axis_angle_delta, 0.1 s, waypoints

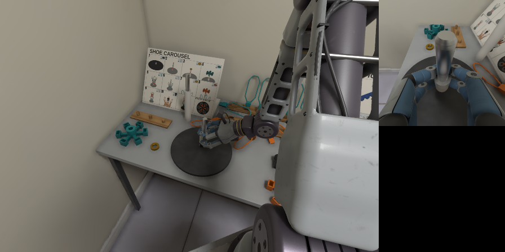R 756 -49 60, 54 62 -56, 77 -63 4, 0, tips 19 -4 142, 18 5 141, -18 20 145, -18 -19 144. Base. Head -19 44. Camera 301 163 593, 68 -23 -69, -32 -95 0

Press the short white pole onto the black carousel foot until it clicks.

position: 0.0 0.0 -2.4; rotation: -0.95 0.31 -0.06 0.2; thumb: -0.1 3.3 -2.8; index: 0.0 -4.4 -4.3; middle: 0.0 -5.5 -4.8; ring: 0.0 5.4 -4.7
base: 0.0 0.0 -0.1
head: -0.4 0.0
